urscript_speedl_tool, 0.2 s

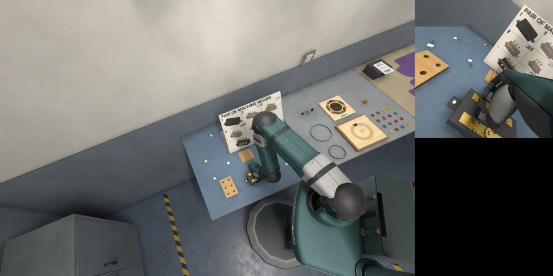R 124 1169 381, -13 99 -8, -36 3 93, 2, tips 18 34 106, 19 57 108, 7 44 65. Base. Camera 1205, -12 87 49, 99 13 0

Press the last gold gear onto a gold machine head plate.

speedl(in_tool([-0.002, 0.000, 0.016, 0.00, 0.00, 0.00]), a=5)
rq_move(255)
set_thumb([0.007, 0.026, -0.013])
set_index([0.004, -0.023, -0.015])
set_middle([0.000, 0.000, 0.000])
set_base([0.000, 0.000, 0.00])
